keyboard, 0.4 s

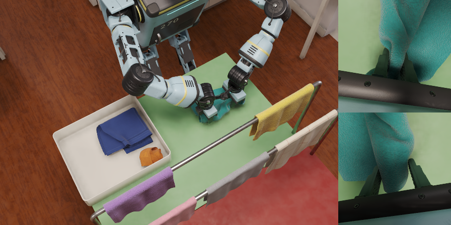R 103 1558 846, 6 100 4, 51 1 -86, 51. L 218 1562 915, -7 100 -5, -52 1 86, 21. Base. Camera 2372, -4 87 49, 100 4 0

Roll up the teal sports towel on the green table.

R> f3 s1 z43 L> f4 z69
